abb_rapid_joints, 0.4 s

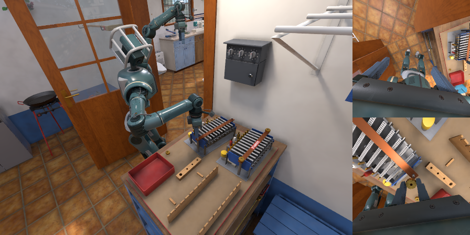R joints 71 91 -63 111 -87 97 -156, 351 -457 1062, 0 0 -100, -8 -100 0, 27. L joints 160 9 -135 55 -23 115 -148, 396 131 1448, 0 0 -100, 0 -100 0, 110. Torso joints 452. Base. Camera 191 -1169 1683, 7 82 -57, 99 -14 -9
T_ROB_R: MoveAbsJ [71.3,91.2,-63.5,110.6,-86.7,97.2,-155.9], vmax, fine, tool0;
T_ROB_R: g_MoveTo 26.8;
T_ROB_L: MoveAbsJ [160.2,9.3,-134.8,55.0,-22.6,115.0,-147.8], vmax, fine, tool0;
T_ROB_L: g_MoveTo 110.0;
Set_torso [451.6];
Set_base [0.0,0.0,0.0];

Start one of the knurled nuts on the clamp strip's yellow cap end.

T_ROB_R: MoveAbsJ [71.4,90.1,-63.2,109.0,-87.3,97.7,-156.4], vmax, fine, tool0;
T_ROB_R: g_MoveTo 0.5;
Set_base [0.0,-0.1,0.0];
